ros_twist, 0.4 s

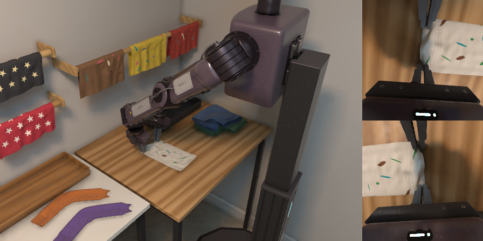R 531 -55 815, -4 22 -97, 100 -4 -5, 4. L 535 56 816, -5 -22 -97, -100 4 4, 6. Base. Camera -287 1061 1822, 44 -72 -54, -84 -54 3

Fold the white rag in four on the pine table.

right_twist: {linear: {x: -0.003, y: 0.001, z: 0.002}, angular: {x: 0.00, y: 0.00, z: 0.00}}
right_gripper: {position: 0.000}
left_twist: {linear: {x: -0.002, y: -0.001, z: -0.001}, angular: {x: 0.00, y: 0.00, z: 0.00}}
left_gripper: {position: 0.005}
cmd_vel: {linear: {x: 0.000, y: 0.000}, angular: {z: 0.000}}
